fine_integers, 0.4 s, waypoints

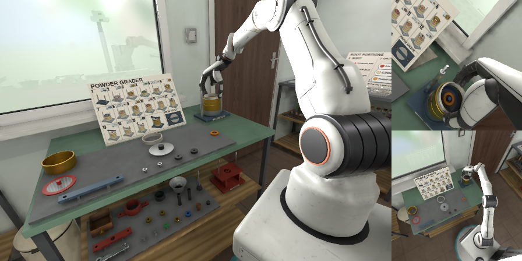R 695 -398 140, 0 -1 -100, 100 1 0, 85, tips 22 14 177, 34 120 178, 9 120 178, -14 61 79, -31 60 72. Base. Camera 56 403 392, 63 -64 -43, -73 -68 -6
69525,-39776,14024,21994,22294,-48,8505,2183,1394,17655,3398,12018,17826,898,12041,17778,-1424,6145,7902,-3138,5969,7239,0,0,0

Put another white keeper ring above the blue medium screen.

69531,-39774,13989,22023,22463,42,8667,2169,1254,17666,3389,12124,17826,899,12152,17793,-1445,6191,7857,-3083,5961,7250,1,-18,0
